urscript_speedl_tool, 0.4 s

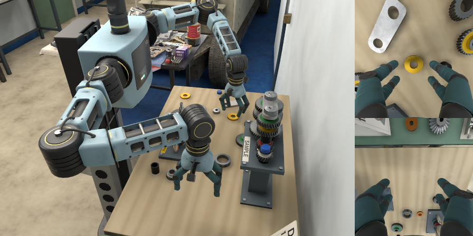R 26 662 572, 0 100 0, -97 0 24, 94, tips 19 -56 131, 19 55 131, -19 55 132, -19 -55 131. L 210 782 1095, 0 100 0, 72 0 -70, 61, tips 19 38 131, 19 -39 131, -19 -38 131, -19 38 131. Base. Camera 828, -3 60 80, 100 5 0

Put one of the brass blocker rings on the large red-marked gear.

speedl(in_tool([0.000, 0.000, 0.000, 0.00, 0.00, 0.00]), a=5) # right
rq_move(40) # right
set_thumb([0.000, 0.000, 0.000]) # right
set_index([0.000, 0.000, 0.000]) # right
set_middle([0.000, 0.000, 0.000]) # right
set_ring([0.000, 0.000, 0.000]) # right
speedl(in_tool([-0.002, -0.002, 0.070, 0.00, 0.00, 0.00]), a=5) # left
rq_move(148) # left
set_thumb([0.000, -0.021, 0.000]) # left
set_index([0.000, 0.018, 0.000]) # left
set_middle([0.000, 0.020, 0.000]) # left
set_ring([0.000, -0.019, 0.000]) # left
set_base([0.000, 0.000, 0.000])
